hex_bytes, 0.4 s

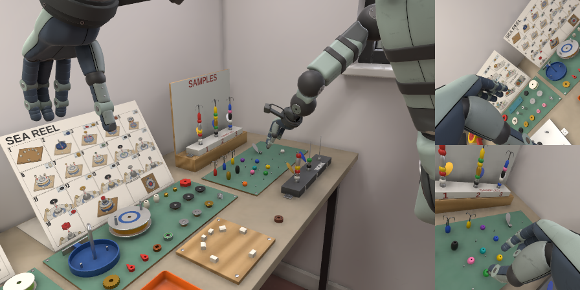R 154 383 998, -42 91 4, 9 -1 100, 15, tips 13 20 105, 13 59 106, 5 36 62, -8 34 55. L -153 96 348, 0 100 -1, 81 -1 -59, 81, tips 13 10 103, 18 -89 104, 3 -89 105, -11 -90 102. Base. Camera 1294, -1 36 93, 100 3 0

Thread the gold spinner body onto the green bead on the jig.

AB8760B7E800800800D19800800800800800800800800800800800800800800800800800800000800800800800800800800800800800800800800800800
